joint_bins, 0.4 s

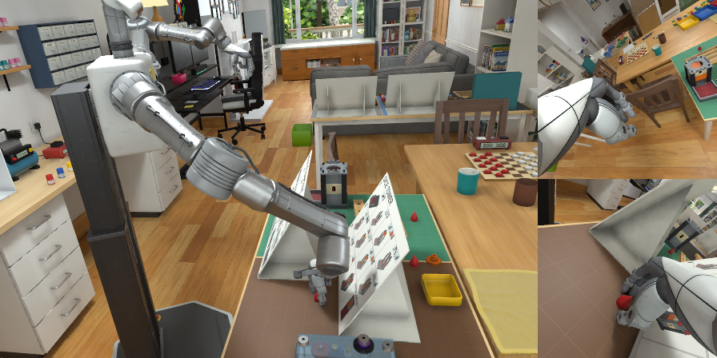R joints 34 72 -70 72 136 -50 -105, 464 -515 17, 0 1 -100, 17 99 0, 37, tips 14 24 134, 25 77 136, 7 77 135, -11 43 71. L joints 64 112 -58 140 79 -53 52, 500 397 489, 0 0 -100, -100 10 0, 12, tips 16 -37 134, 26 -65 136, 7 -65 135, -11 -44 71. Torso joints 861. Base. Camera 155 -1335 769, 21 89 -40, 96 -27 -8

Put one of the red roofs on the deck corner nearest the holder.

128 128 128 128 128 128 128 31 130 138 128 128 119 128 128 118 128 128 128 128 128 128 128 128 128 128 128 30 128 128 128 128 128 128 128 128 128 128 128 128 128 128 128 128
